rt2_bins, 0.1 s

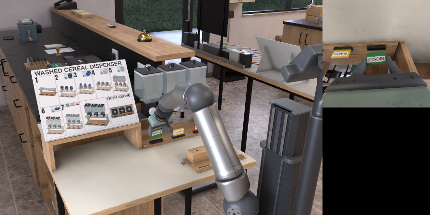R 32 -621 78, -6 -54 -84, 100 0 -7, 59. Base. Camera 719 710 809, -44 -82 -38, -88 47 0

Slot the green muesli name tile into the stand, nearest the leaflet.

0 128 128 125 127 127 127 142 128 128 128
